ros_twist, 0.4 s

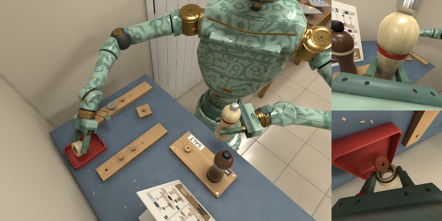R 712 -472 911, 81 8 -58, 19 90 39, 56. L 479 11 1016, 47 -86 -21, -88 -48 -1, 41. Base. Camera 863 -25 1605, -52 -24 -82, -38 92 -2

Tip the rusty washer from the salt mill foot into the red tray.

right_twist: {linear: {x: -0.001, y: -0.001, z: 0.003}, angular: {x: -0.16, y: -0.04, z: 0.12}}
right_gripper: {position: 0.046}
left_twist: {linear: {x: 0.000, y: 0.000, z: 0.000}, angular: {x: 0.00, y: 0.00, z: 0.00}}
left_gripper: {position: 0.031}
cmd_vel: {linear: {x: 0.000, y: 0.000}, angular: {z: 0.000}}
